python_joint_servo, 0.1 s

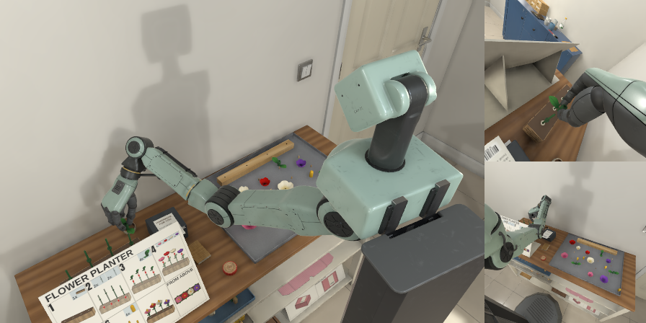R joints -31 52 55 44 -104 -77, 567 464 199, -7 7 -100, -51 85 10, 0, tips 19 42 148, 21 69 150, 8 53 83, -13 50 73. Torso joints 675. Base. Camera -337 438 1215, 68 -30 -67, -41 -91 -1
arm.servo_j([-0.545, 0.907, 0.967, 0.768, -1.807, -1.349])
arm.gripper.move(0.000)
arm.move_thumb(0.019, 0.042, 0.148)
arm.move_index(0.021, 0.069, 0.150)
arm.move_middle(0.008, 0.053, 0.083)
arm.move_ring(-0.013, 0.050, 0.073)
torso.move(0.675)
base.move(0.000, 0.000, 0.000)

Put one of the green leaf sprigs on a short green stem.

arm.servo_j([-0.536, 0.902, 0.928, 0.776, -1.782, -1.371])
arm.move_thumb(0.020, 0.044, 0.148)
arm.move_index(0.021, 0.067, 0.150)
arm.move_middle(0.008, 0.052, 0.083)
arm.move_ring(-0.013, 0.049, 0.074)
base.move(0.000, 0.000, -0.001)
